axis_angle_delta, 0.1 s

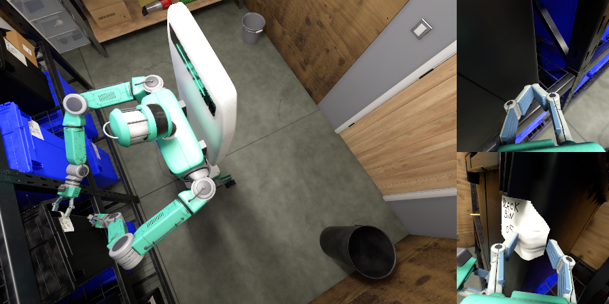R 697 51 1058, 62 79 -3, 79 -62 1, 52. L 664 106 880, 75 -43 -50, -50 -87 0, 0. Base. Camera 2 416 2130, -16 -25 -96, -89 46 4

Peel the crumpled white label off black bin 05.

right position: -0.5 -0.6 0.2; rotation: 0.56 0.64 -0.53 0.9; gripper: 4.3
left position: 0.0 0.0 0.0; rotation: -0.93 0.35 0.10 0.1
base: 0.0 0.0 0.0
